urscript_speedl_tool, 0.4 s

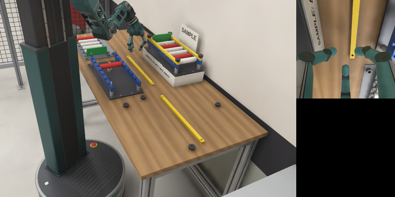R -34 679 1493, 0 100 0, -100 0 6, 45, tips 0 -31 153, 27 15 153, -26 15 152. Base. Camera 756, 4 57 82, 100 -7 0

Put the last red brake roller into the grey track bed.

speedl(in_tool([0.000, 0.001, 0.000, 0.00, 0.00, 0.00]), a=5)
rq_move(178)
set_thumb([0.000, 0.000, 0.000])
set_index([0.000, 0.000, 0.000])
set_middle([0.000, 0.000, 0.000])
set_base([-0.092, 0.001, -0.019])
